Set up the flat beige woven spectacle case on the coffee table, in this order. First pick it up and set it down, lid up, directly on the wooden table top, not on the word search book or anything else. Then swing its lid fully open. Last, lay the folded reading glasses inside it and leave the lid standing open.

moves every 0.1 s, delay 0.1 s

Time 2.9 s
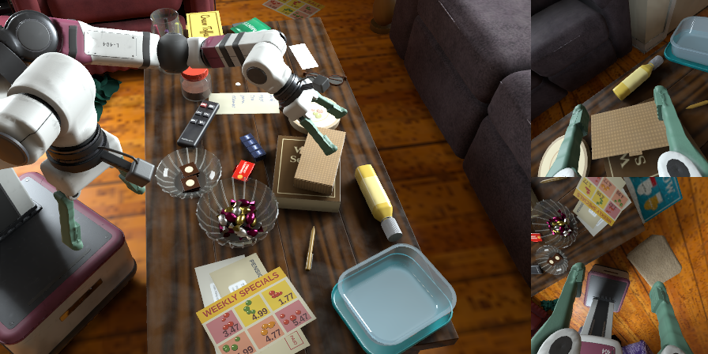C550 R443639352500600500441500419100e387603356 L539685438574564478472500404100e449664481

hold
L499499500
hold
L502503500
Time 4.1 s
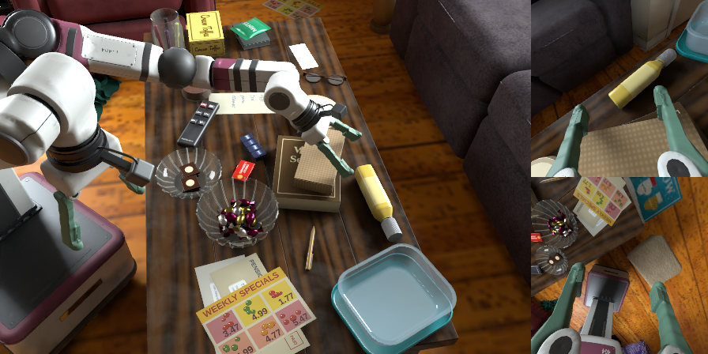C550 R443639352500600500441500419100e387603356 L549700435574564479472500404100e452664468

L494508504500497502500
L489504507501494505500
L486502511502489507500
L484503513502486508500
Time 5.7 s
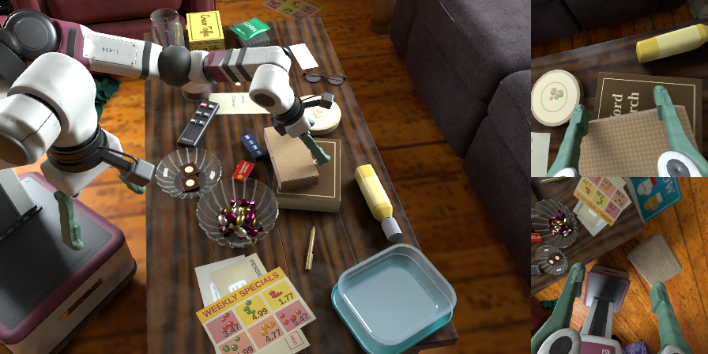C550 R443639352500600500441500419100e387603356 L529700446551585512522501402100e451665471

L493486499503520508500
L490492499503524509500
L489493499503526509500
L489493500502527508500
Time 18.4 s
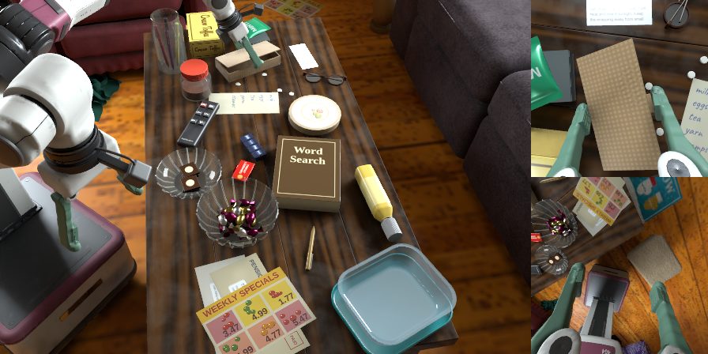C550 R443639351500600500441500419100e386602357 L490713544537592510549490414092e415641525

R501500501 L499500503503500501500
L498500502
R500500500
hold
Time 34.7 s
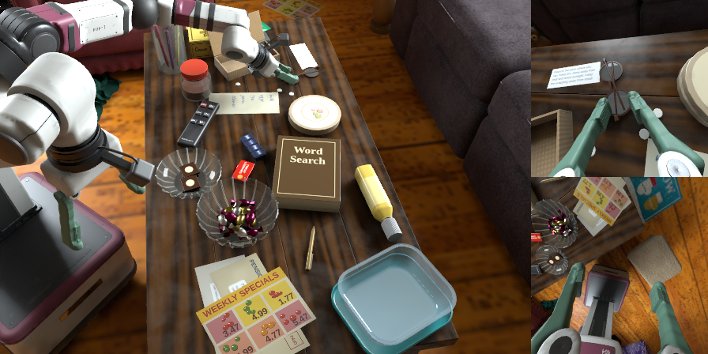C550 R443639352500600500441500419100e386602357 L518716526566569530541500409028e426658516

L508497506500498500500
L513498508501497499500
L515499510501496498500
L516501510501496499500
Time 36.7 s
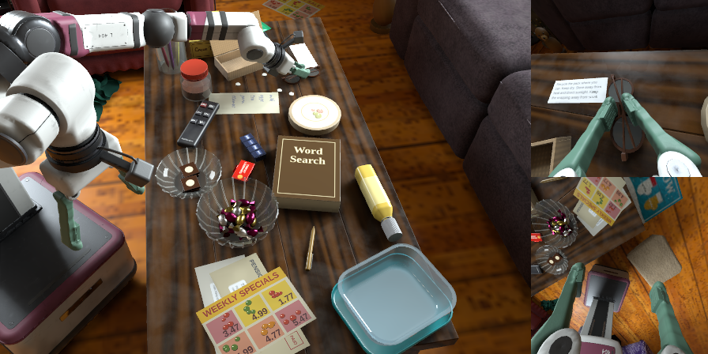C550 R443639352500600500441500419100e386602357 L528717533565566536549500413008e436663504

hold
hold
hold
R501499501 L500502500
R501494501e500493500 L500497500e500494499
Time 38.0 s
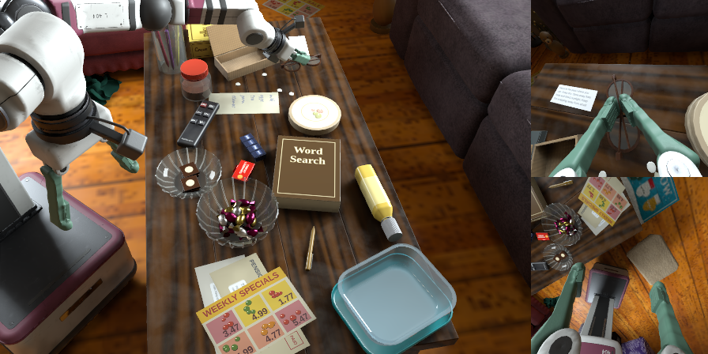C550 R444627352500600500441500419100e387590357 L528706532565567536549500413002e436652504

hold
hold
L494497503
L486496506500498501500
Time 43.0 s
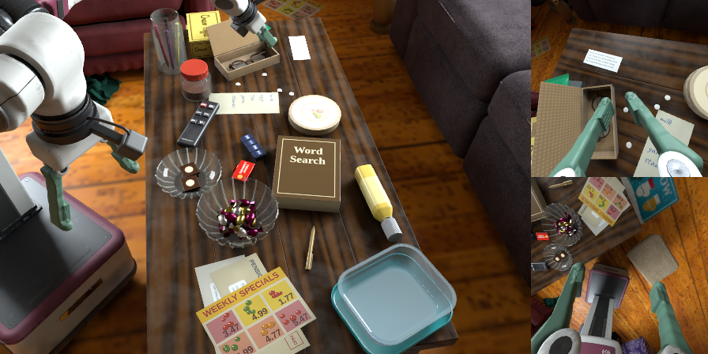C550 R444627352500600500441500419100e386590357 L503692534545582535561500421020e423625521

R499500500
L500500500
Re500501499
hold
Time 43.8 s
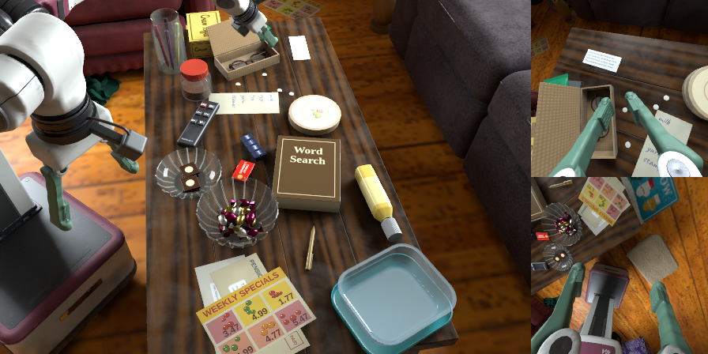C550 R443627352500600500441500419100e386590357 L503692534545582535561500421020e423625521

hold
hold
hold
hold
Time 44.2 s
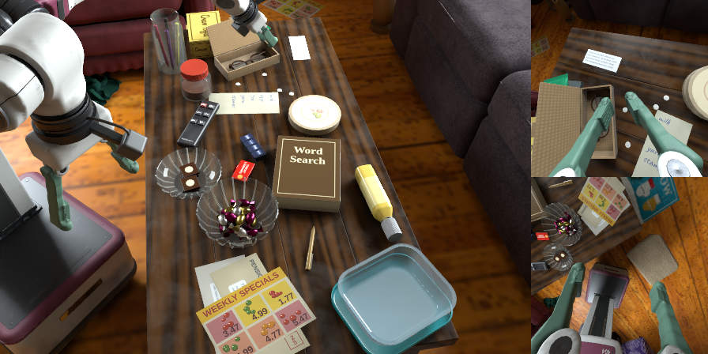C550 R443627352500600500441500419100e386590357 L503692534545582535561500421020e423625521

hold
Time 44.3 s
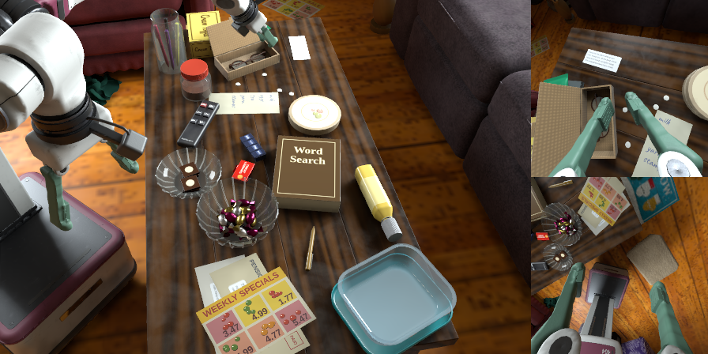C550 R443627352500600500441500419100e386590357 L503692534545582535561500421020e423625521

hold
hold
hold
hold
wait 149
done
